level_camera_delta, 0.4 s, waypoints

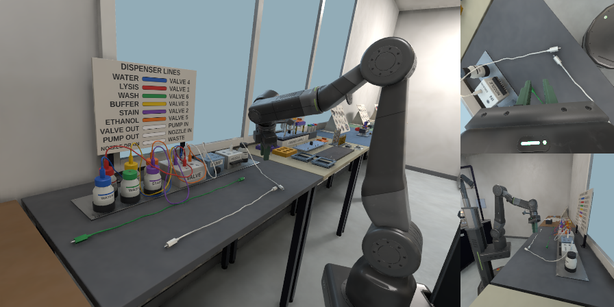R 162 267 942, 13 92 37, 26 33 -91, 24. Base. Camera 410, 3 28 96, 100 -9 0

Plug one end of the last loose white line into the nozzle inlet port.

R525518412501471459500 B500500500
